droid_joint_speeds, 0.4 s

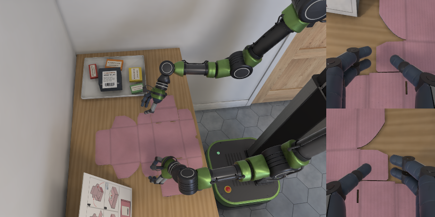R joints 8 17 72 55 -75 58, 680 -189 59, 54 14 -83, 8 -99 -12, 29, tips 0 -24 145, 12 23 147, -12 23 147. L joints 3 16 74 54 -71 62, 679 148 58, 54 -14 -83, -7 -99 12, 29, tips 0 24 146, 12 -22 147, -12 -23 147. Torso joints 727. Base. Camera 720 469 1123, -10 -52 -85, -99 13 4

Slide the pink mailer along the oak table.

[0.00, 0.00, 0.01, 0.00, -0.01, 0.01, 0.76, 0.000, 0.000, 0.000, 0.000, 0.000, 0.000, 0.000, 0.000, 0.000, 0.00, 0.00, 0.01, 0.00, -0.01, 0.01, 0.76, 0.000, 0.000, 0.000, 0.000, 0.000, 0.000, 0.000, 0.000, 0.000, -0.003, 0.000, 0.000, 0.000]
